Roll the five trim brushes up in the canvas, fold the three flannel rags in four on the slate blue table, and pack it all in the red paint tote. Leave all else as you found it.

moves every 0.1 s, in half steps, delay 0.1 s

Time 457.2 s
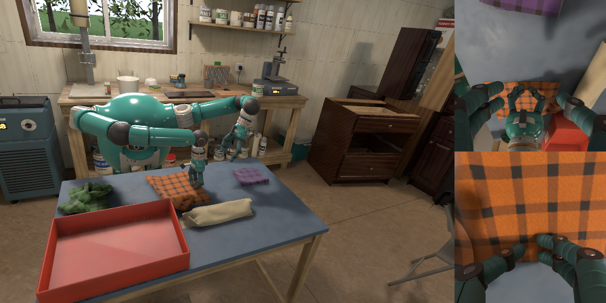C528 R483671484500600500450500586007t500489642i512513644m488513644e411607467 L515633498466593483544500410067t500543646i512459647m488459647e532596579

Rt500486506i500509504m500509504
Rt500486508i500509505m500509505
hold
Rt500498501i500502501m500502501
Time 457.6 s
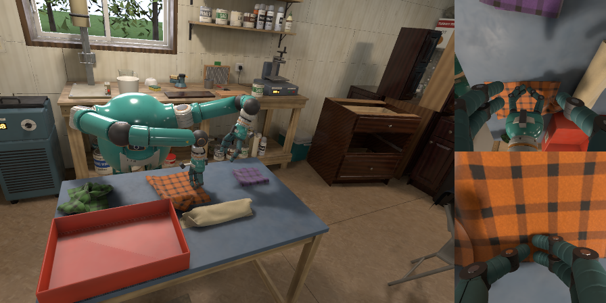C528 R483671484500600500450500586008t500488643i512513645m488513645e411607467 L515633498466593483544500410067t500543646i512459647m488459647e532596579

Rt500508497i500494498m500495499
Rt500516493i500488496m500488496
Rt500518491i500486494m500486494
Rt500511495i500490496m500490496
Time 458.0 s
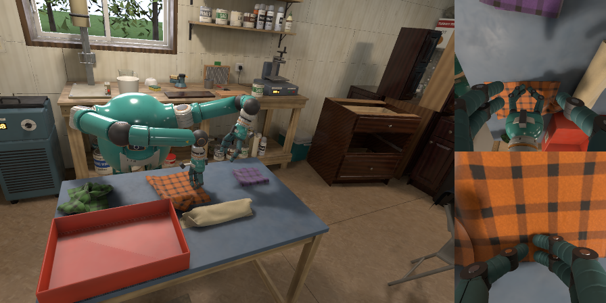C528 R483671484500600500450500586000t500496641i512507644m488506644e411607467 L515633498466593483544500410067t500543646i512459647m488459647e532596579

Rt500489506i500507504m500508504
Rt500491505i500506503m500506503
Rt500498502i500501501m500501501
Rt500501501i500498501m500498501
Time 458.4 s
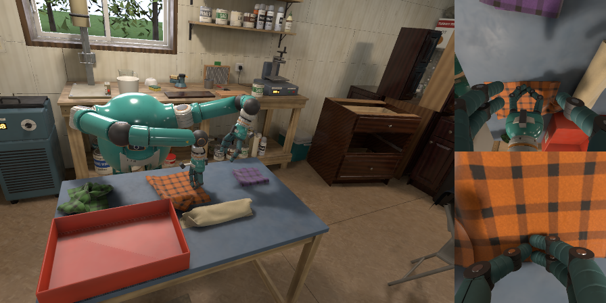C528 R483671484500600500450500586001t500491644i512509645m488509645e411607467 L515633498466593483544500410067t500543646i512459647m488459647e532596579

hold
Rt500502501i500498501m500498501
Rt500503501i500496501m500497501
Rt500503501m500496501
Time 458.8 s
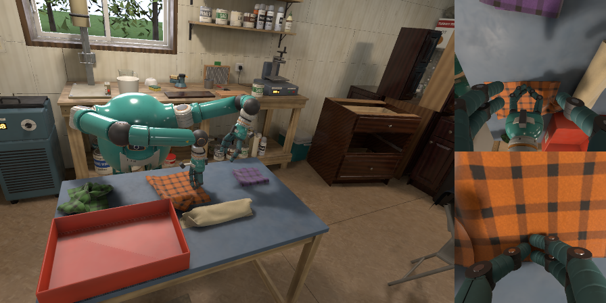C528 R483670484500600500450500586000t500492645i512507646m488507646e411607468 L515633498466593483544500410067t500543646i512459647m488459647e532596579

Rt500504500i500495500m500496500
Rt500505500i500495500m500495500
Rt500509496i500492497m500493497
Rt500518490i500485492m500486493
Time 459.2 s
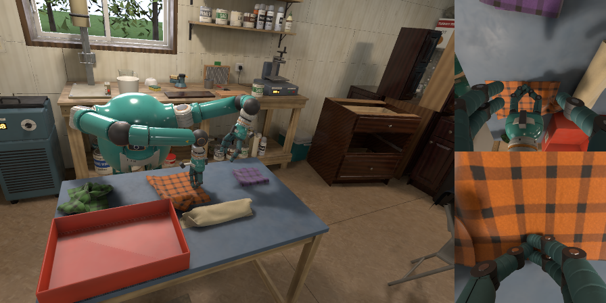C528 R483670484500600500450500586000t500495646i512504647m488504647e411607467 L515633498466593483544500410067t500543646i512459647m488459647e532596579

Rt500524485i500480489m500481489
Rm500482490
Rt500521487i500482490
Rm500483491
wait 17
R500498500
R500494500
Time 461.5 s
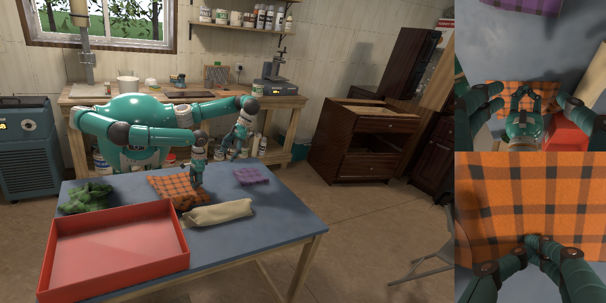C528 R483670484500600500450500586000t500499644i512501646m488501646e411607468 L515633498466593483544500410067t500543646i512459647m488459647e532596579

R500492500t500513492i500489494m500489494
R500490500t500503498i500498498m500498498
Rt500489501i500510500m500510501
R501496498t500494501i500505500m500505501
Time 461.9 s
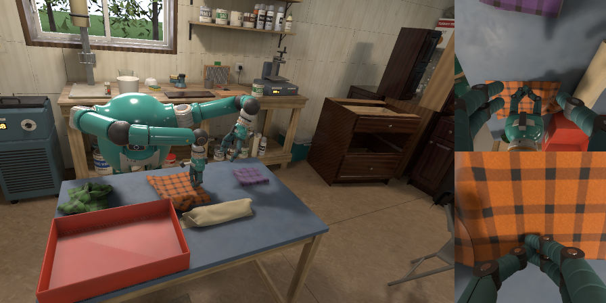C528 R483669484499600500450500586000t500498645i512502647m488502646e411606467 L515633498466593483544500410067t500543646i512459647m488459647e532596579

Rt500487501i500511501m500511501
R501500498500502500500t500495500i500504500m500504500
Rt500490500i500509500m500510500
R501500498t500497500i500504500m500504500
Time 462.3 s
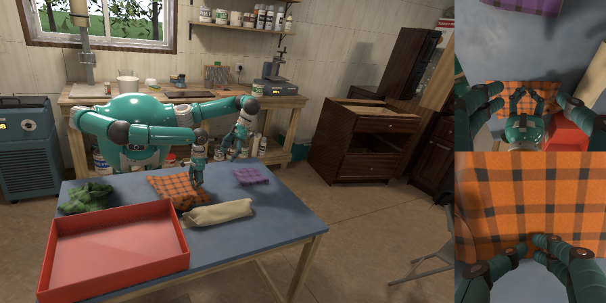C528 R483668484500600500450500587006t500487645i512511647m488511647e411606468 L515633498466593483544500410067t500543646i512459647m488459647e532596579

Rt500492500i500509500m500508500
R501500498500502500500t500496500i500504500m500504500
Rt500493500i500507500m500508500
Rt500496500i500504500m500504500
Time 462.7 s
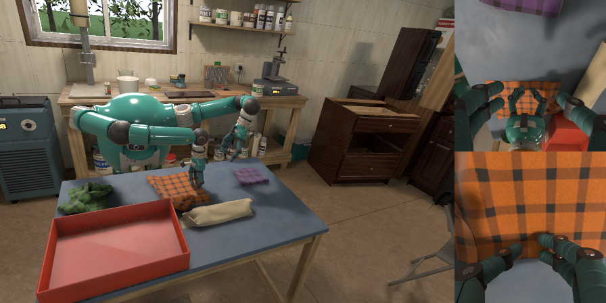C528 R484668484500600500451500587021t500480645i512518646m488518647e411606468 L515633498466593483544500410067t500543646i512459647m488459647e532596579

R500500500502502501500t500494500i500507500m500507500
R501498498t500496500i500504500m500504500
Rt500494500i500506500m500506500
R500500497t500496500
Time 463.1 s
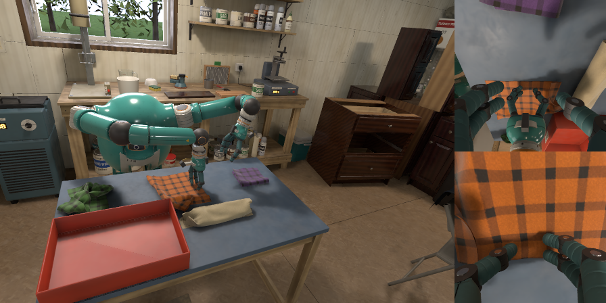C528 R484668483499600501452499588034t500474645i512525647m488525647e411606468 L515633498466593483544500410067t500543646i512459647m488459647e532596579

R500500497500502500500t500494500i500506500m500506500
Rt500497500i500504500m500504500
Rt500494500i500506500m500506500
Rt500496500i500504500m500504500
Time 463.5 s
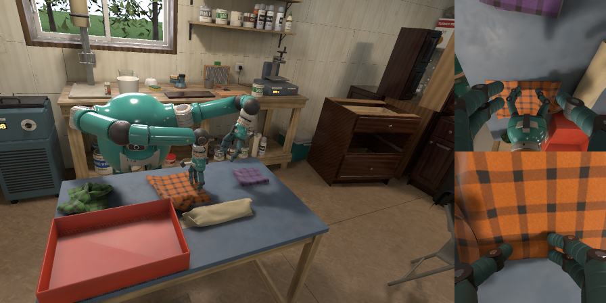C528 R484668483499600501453499588045t500468645i512530647m488530647e411607468 L515633498466593483544500410067t500543646i512459647m488459647e532596579

R501500498500502500500t500494500i500506500m500506500
Ri500504500m500504500
Rt500495500i500506500m500506500
R498502499m500504500
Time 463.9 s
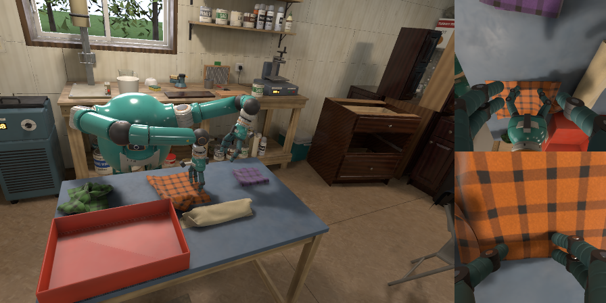C528 R484668483499600501454499589056t500463645i512536647m488536647e411607468 L515633498466593483544500410067t500543646i512459647m488459647e532596579

R498504499
R501506498
R500506500t500499500
hold
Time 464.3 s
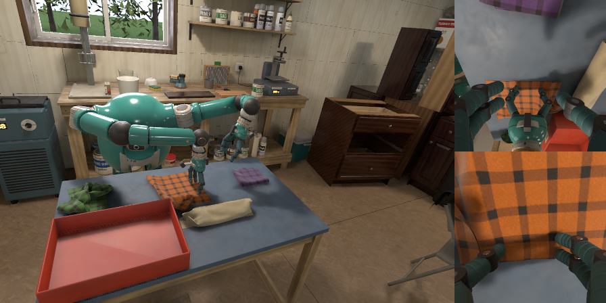C528 R484669483499600501454499589063t500460645i512540647m488540647e411607468 L515633498466593483544500410067t500543646i512459647m488459647e532596579

hold
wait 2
R500502500
hold
hold
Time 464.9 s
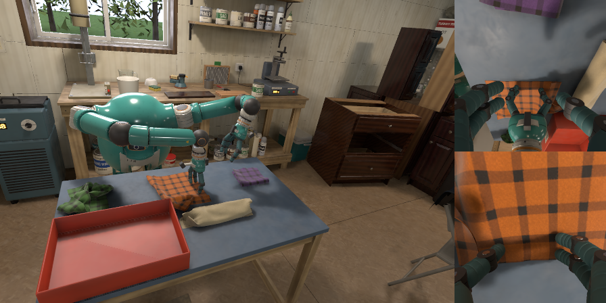C528 R484670483499600501454499589063t500459645i512540647m488540647e411607468 L515633498466593483544500410067t500543646i512459647m488459647e532596579

hold
R502502501
hold
R500502500
hold
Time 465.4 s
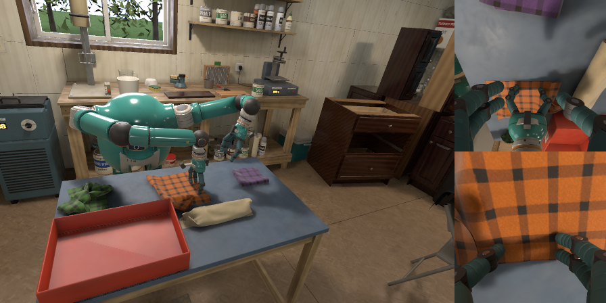C528 R484670483499600501454499589063t500459645i512540647m488540647e411608468 L515633498466593483544500410067t500543646i512459647m488459647e532596579

hold
hold
R500502500
hold
R500502500
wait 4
R500502500
hold
Rm500501500
hold
R500502500500502500500
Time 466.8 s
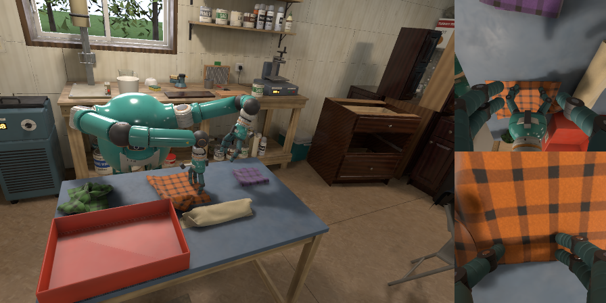C528 R484670483499600501454498589064t500459645i512540647m488540647e411608468 L515633498466593483544500410067t500543646i512459647m488459647e532596579

hold
R500504500
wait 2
Rt500503500i500497500m500498500
Rt500509499i500493499m500493499
Rt500515498i500489499m500489499
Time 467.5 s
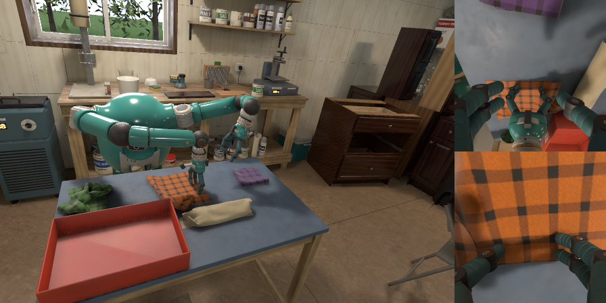C528 R484670483499600501454499589062t500460645i512539647m488540646e411608468 L515633498466593483544500410067t500543646i512459647m488459647e532596579

Ri500490499m500489499
R500504500t500509499i500493500m500492500
Rt500504500i500495500m500494500
Rt500501500i500498500m500497500
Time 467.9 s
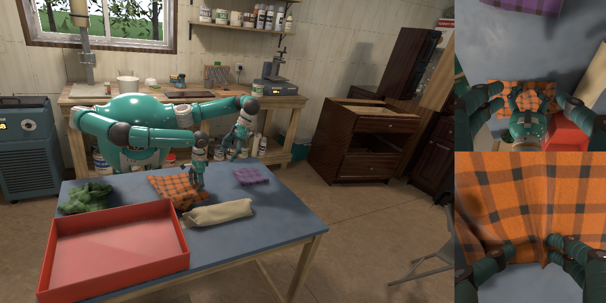C528 R484671483499600501454498589038t500474644i512528646m488529645e411608468 L515633498466593483544500410067t500543646i512459647m488459647e532596579

Rt500496501i500502500m500502500
Rt500491502i500507501m500506501
Rt500490502i500507501m500507501
Rt500490502i500507501m500507502
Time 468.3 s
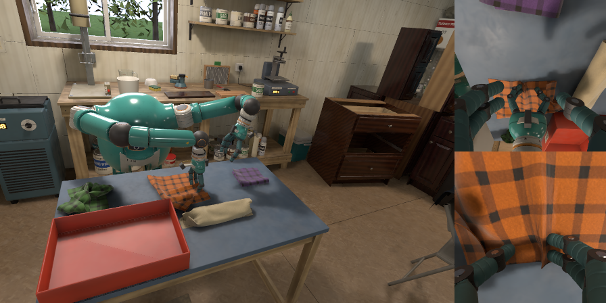C528 R484671483499600501454498589042t500471644i512530646m488530646e411608468 L515633498466593483544500410067t500543646i512459647m488459647e532596579

Rt500492501i500505500m500506501
R500504500502500501500t500493501
Ri500501500
R500506500t500502500i500498500m500498500
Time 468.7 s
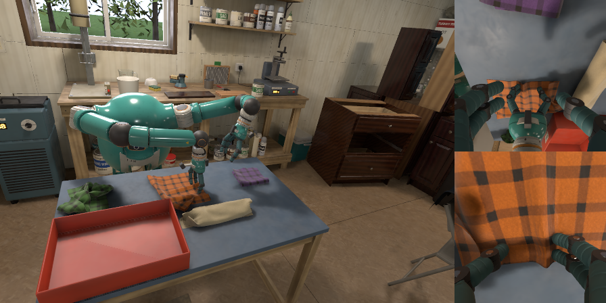C528 R484670483499600502454498589056t500463646i512536646m488536647e411608468 L515633498466593483544500410067t500543646i512459647m488459647e532596579

Rt500511498i500492499m500491499
Rt500519496i500486498m500485498
Rt500525493i500482496m500480496
Rt500520494i500484496m500483496
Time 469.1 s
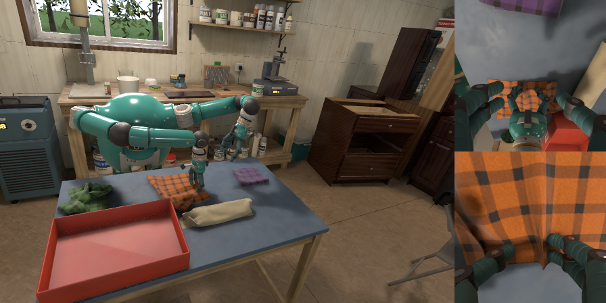C528 R484671483499600502454498589032t500477643i512526645m488526645e411608468 L515633498466593483544500410067t500543646i512459647m488459647e532596579

Rt500509499i500491499m500490499
Rt500501501i500497500m500497500
Rt500491504i500505502m500505502
Rt500485505i500510503m500511503
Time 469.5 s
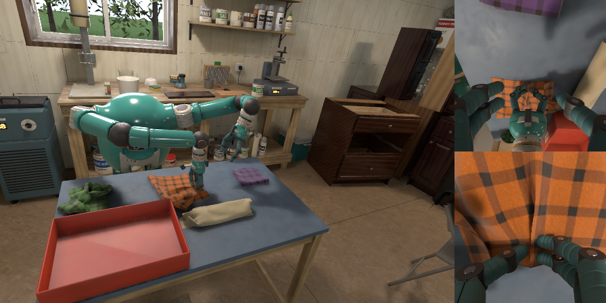C528 R484671483499600502454498589011t500487641i512516643m488515644e411608468 L515633498466593483544500410067t500543646i512459647m488459647e532596579

Rt500484504i500512503m500513503
Rm500513503
Rt500491502i500507502m500510502
Rt500493501i500505501m500508501
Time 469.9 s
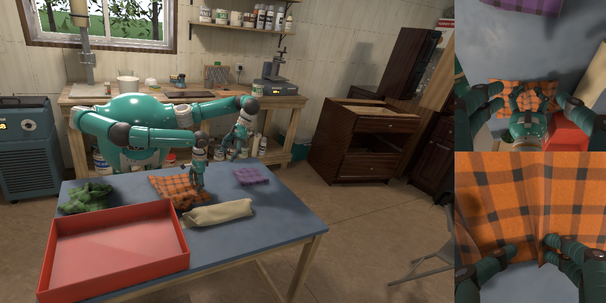C528 R484671483499600502454498589035t500474645i512526646m488525646e411608468 L515633498466593483544500410067t500543646i512459647m488459647e532596579

Rt500494501m500507501
Rm500505501
Rm500504501
Rt500505499i500496499m500497499
R500506497t500514497i500489498m500490498
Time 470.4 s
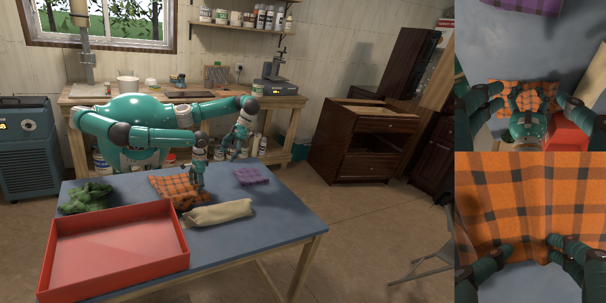C528 R484670483499600502454498589043t500469645i512529647m488531647e411608468 L515633498466593483544500410067t500543646i512459647m488459647e532596579

R501506496502500501500t500522493i500483495m500483496
R501504496t500522492i500482495m500482495
R502502494t500516494i500485496m500485496
Rt500507499i500491499m500491499
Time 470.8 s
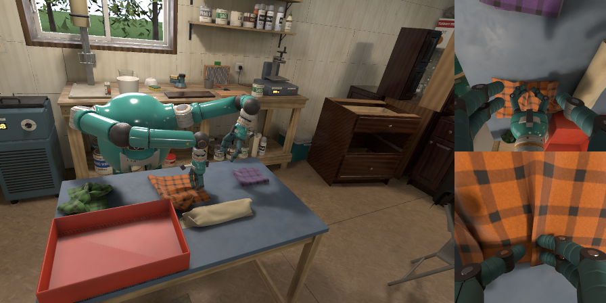C528 R484671482498600503454497589004t500492638i512512642m488514642e412609468 L515633498466593483544500410067t500543646i512459647m488459647e532596579

R502500497t500499503i500498501m500497501
R504500495t500497503i500500501m500499501
R502502494t500493504i500504502m500503502
R502502494502500501500t500490505i500508503m500506503
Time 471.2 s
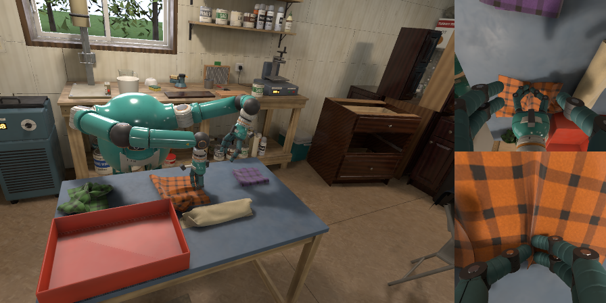C528 R485671481498600503454497589001t500492640i512510643m488511643e412609468 L515633498466593483544500410067t500543646i512459647m488459647e532596579

Ri500506503m500505503
R502502497t500494503i500505503m500505503
R504502495t500497502i500501501m500503502
R504504495t500502500i500498499m500499500
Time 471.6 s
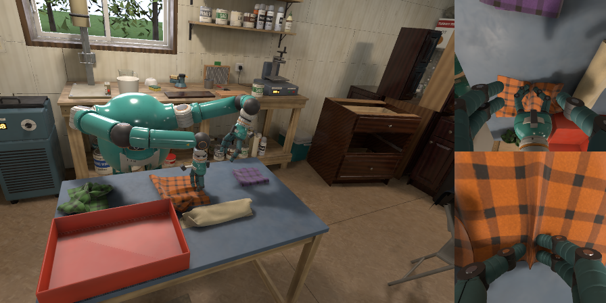C528 R485671480498600503455496589014t500485645i512516647m488516646e413609469 L515632498466593483544500410067t500543646i512459647m488459647e532596579

R502504497502500501500t500509496i500492497m500492497
R502504494t500516493i500486495m500486495
R502504494t500519491i500485494m500484494
Ri500488495m500488495
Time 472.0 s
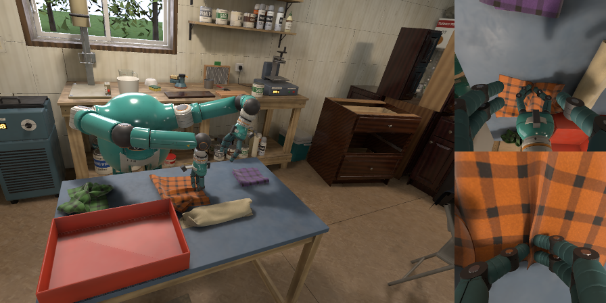C528 R485671479497600504455495589000t500493642i512510644m488510644e413610470 L515633498466593483544500410067t500543646i512459647m488459647e532596579

R502500497503500500500t500514493i500488495m500487495
R504500495t500514493
R501500496502500501500
R501502498t500515492i500487495
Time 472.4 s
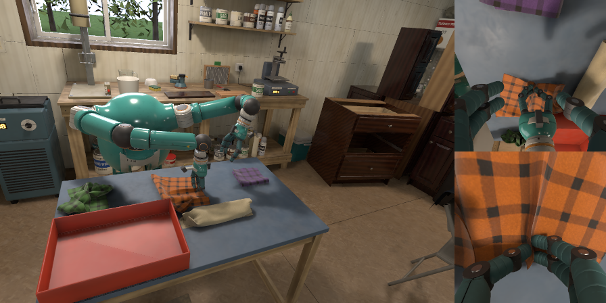C528 R486671478497600505455494589000t500494642i512509644m488509645e413610470 L515633498466593483544500410067t500543646i512459647m488459647e532596579

Rm500486494
hold
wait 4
R499500502498500499500t500515492
R499500502497500498500t500507496i500493497m500493497
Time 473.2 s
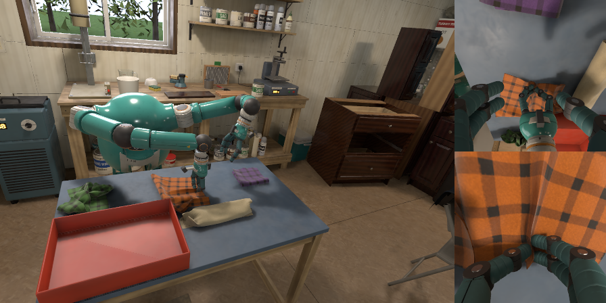C528 R486671478497600506454494589000t500494642i512509645m488509645e414610470 L515633498466593483544500410067t500543646i512459647m488459647e532596579

R499500502t500496501i500502500m500502500
R499500502497500500500t500489503i500508502m500507502
R499502502t500487503i500511502m500510502e499490502
R499502504i500508501m500510502
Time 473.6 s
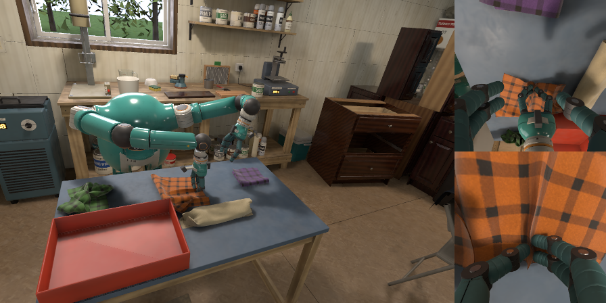C528 R486671479498600504454496589004t500490643i512511645m488511645e413610469 L515633498466593483544500410067t500543646i512459647m488459647e532596579

R498502503t500489502i500508501m500512502
R498504503498500499500t500490501i500506500m500511501
R499504502t500489501i500505500m500511500
R499504502t500489501i500504500m500510500
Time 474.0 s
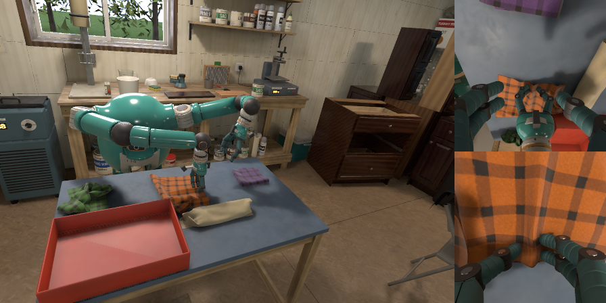C528 R485671479499600503454497589027t500478645i512521646m488523646e412608469 L515632498466593483544500410067t500543646i512459647m488459647e532597579

R499504502t500490501i500503500m500509500
R499504502t500490501i500504500m500508500
R499504502t500491501
R499504502t500490501i500505500m500505500
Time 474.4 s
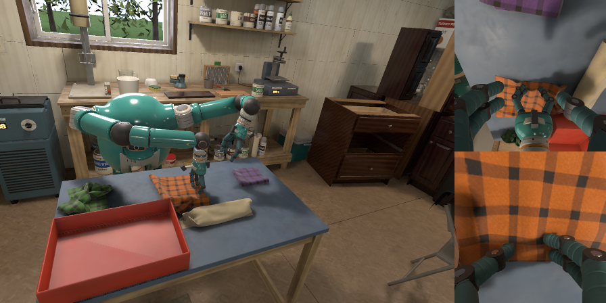C528 R485670480499600502454497589042t500470645i512526646m488533646e412608469 L515633498466593483544500410067t500543646i512459647m488459647e532597579

R499504502500500500500m500499500
Rt500491500i500505500
R499504502t500493500
R499504502500500500500t500492500i500504500m500502500
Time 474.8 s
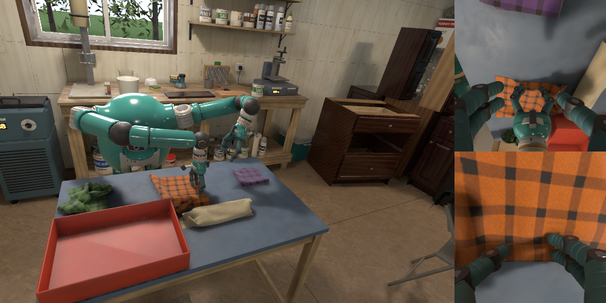C528 R485670481499600502454498589050t500464645i512530647m488533646e412608469 L515633498466593483544500410067t500543646i512459647m488459647e532597579

Rt500495501m500503501
R499504502t500493500i500506500m500506501
Ri500506500m500507501
R499502502t500495500i500504500m500507501
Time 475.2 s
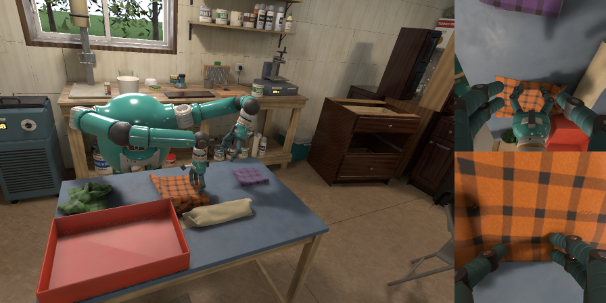C528 R485671481499600502454498589057t500460645i512535646m488533646e412608468 L515633498466593483544500410067t500543646i512459647m488459647e532597579

R499498502t500497501i500501500m500508501
R500494500i500499500m500502501
R502488494t500505500i500496500m500494500
R506484489t500514498i500491499m500487498
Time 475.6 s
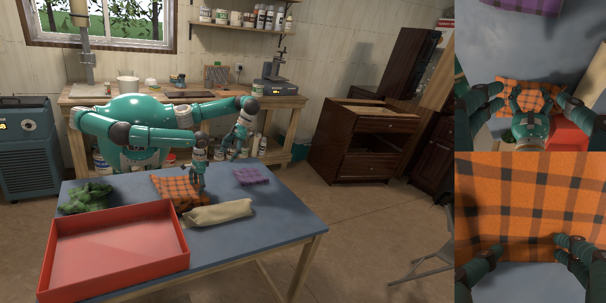C528 R484670481499600502454498589063t500457646i512537646m488538647e412607468 L515633498466593483544500410067t500543646i512459647m488459647e532597579

R508488483t500522495i500485497m500482496
R508494483t500502500i500498500m500498500
R506498489t500492501i500508501m500511501
hold
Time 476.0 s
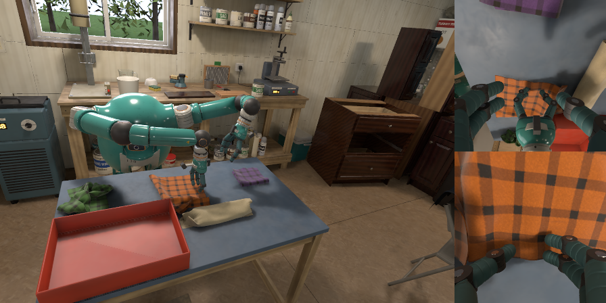C528 R486668478499600502454498589034t500473643i512526645m488523645e412607469 L515633498466593483544500410067t500543646i512459647m488459647e532597579

R500500500t500495501
hold
Rm500501500
R502500497
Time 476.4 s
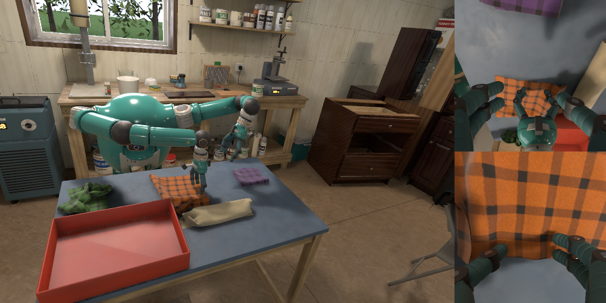C528 R486667478499600502454498589056t500463645i512536646m488536646e413607470 L515633498466593483544500410067t500543646i512459647m488459647e532597579

R505500494500502500500t500501500i500499500m500499500
R505500491500504500500
R504500488500506500500
R506500487500506500500t500504500i500497500m500497500
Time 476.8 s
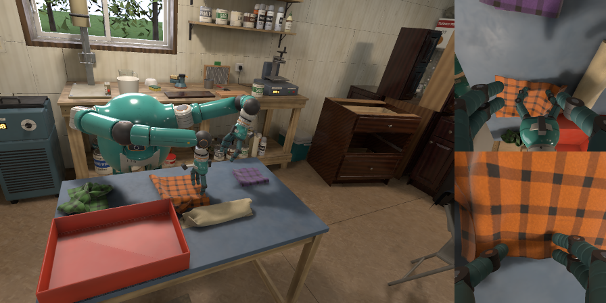C528 R487667476499600502457498590055t500463645i512535646m488536646e413607470 L515633498466593483544500410067t500543646i512459647m488459647e532597579

R507500485500506500500t500502500i500499500m500498500
R506500487500508500500t500504499i500497500m500497500
R506502487500508500500t500499500i500500501m500500501
R505506491t500499500i500500501m500501500
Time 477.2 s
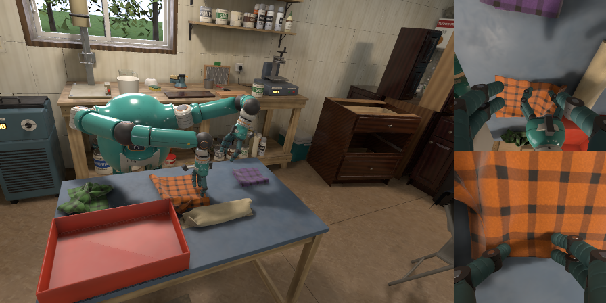C528 R488667473499600502461498592050t500466645i512534646m488533646e414608472 L515633498466593483544500410067t500543646i512459647m488459647e532597579

R502510494i500501500m500501500
R502510497
R501508498
hold
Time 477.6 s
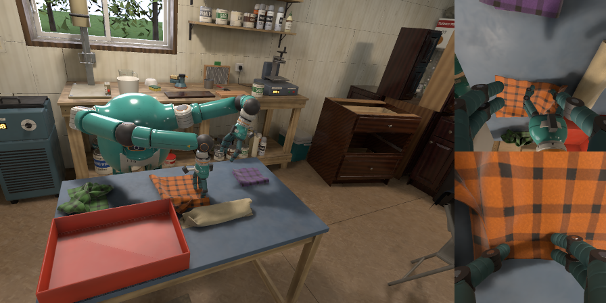C528 R489670472499600502462498592052t500465645i512534647m488534647e415610473 L515633498466593483544500410067t500543646i512459647m488459647e532597579

hold
hold
R500502500
R500504500
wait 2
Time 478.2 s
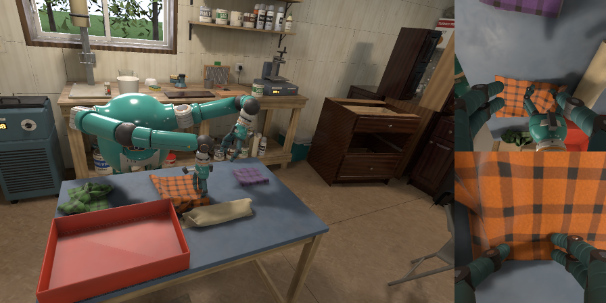C528 R489670472499600502462498592052t500465645i512534647m488534647e415610472 L515633498466593483544500410067t500543646i512459647m488459647e532597579

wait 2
R500502500
hold
R500502500
hold
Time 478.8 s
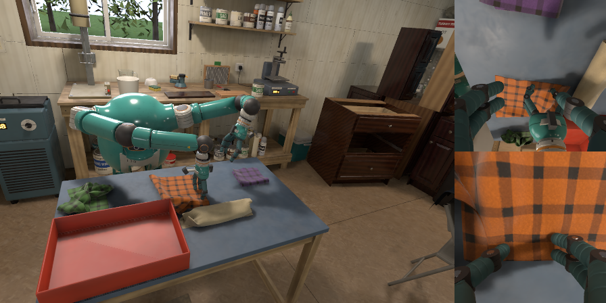C528 R489670472499600502462498592052t500465645i512534647m488534647e415610472 L515633498466593483544500410067t500543646i512459647m488459647e532597579

hold
R500504500
hold
R500504500
hold
Rt500499501
hold
R500504500502500501500t500500501
Rt500506499i500495499m500495499
Rt500513497i500489498m500489498
Rt500521494i500483497m500484497
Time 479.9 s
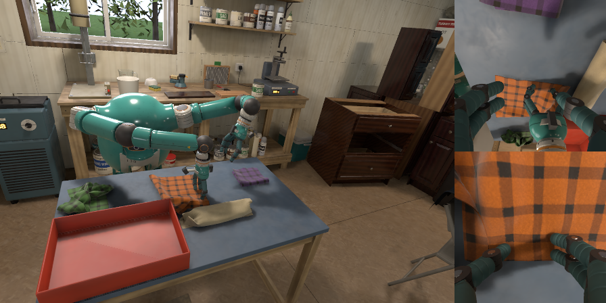C528 R489670472499600502462498592047t500468645i512532646m488532646e415610472 L515633498466593483544500410067t500543646i512459647m488459647e532597579

Rt500522493i500482496m500482496
Rt500513497i500488498m500488498
Rt500504501i500495500m500495500
Rt500496503i500502501m500502501
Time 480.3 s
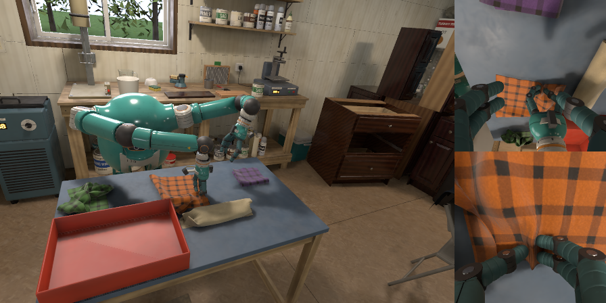C528 R489671472499600502462497592007t500490639i512514643m488514643e415610472 L515633498466593483544500410067t500543646i512459647m488459647e532597579

Rt500489505i500508503m500507503
R500500500502500501500t500486504i500510503m500510503
Rt500490503i500507502m500507502
Rt500491502m500504501
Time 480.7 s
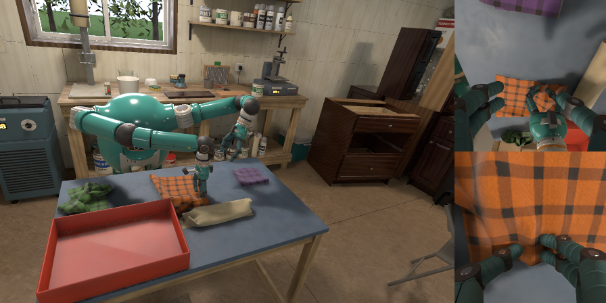C528 R489671472498600503462497592026t500479644i512522646m488522646e415610473 L515632498466593483544500410067t500543646i512459647m488459647e532597579

Rt500493502
Rt500493502
Rt500494502
hold
Rt500495502
R500506500502500501500t500494501i500502500m500502500
R500504500506500502500t500494501
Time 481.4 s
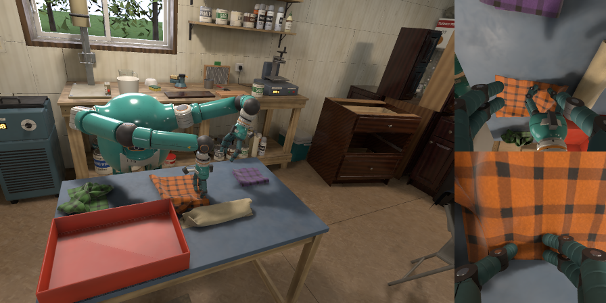C528 R489670472498600503462497592032t500475645i512524646m488524646e416610473 L515633498466593483544500410067t500543646i512459647m488459647e532597579

R499504502510500503500t500491501i500504500m500504500
R498504503
R498504503t500490501i500505500m500505500
R498506503
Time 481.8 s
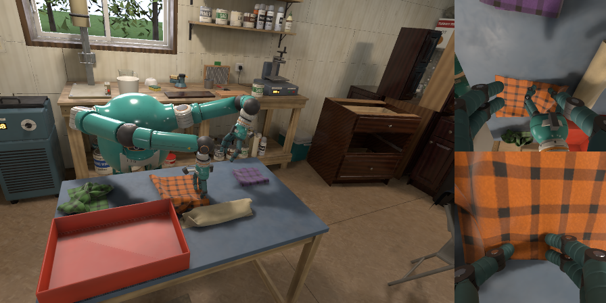C528 R489670473497600507462492592040t500470646i512527646m488527646e416611474 L515633498466593483544500410067t500543646i512459647m488459647e532597579

R498506503t500490501i500505500m500505500
R496506505t500491500
R496506505t500490500i500505500m500505500
R498506503t500491500
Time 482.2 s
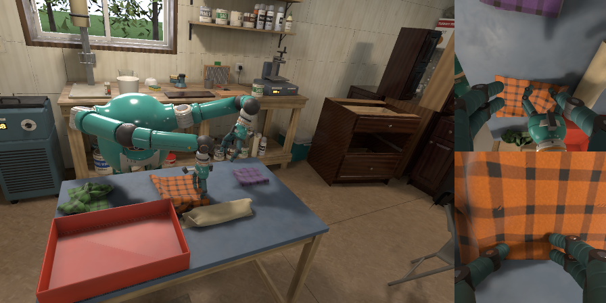C528 R488670474497600507462493592053t500462645i512533646m488533646e415611472 L515633498466593483544500410067t500543646i512459647m488459647e532597579

R498504503t500490500i500506500m500505500
R498504503m500504500
R498504506t500492500i500506500m500506500
R498504506
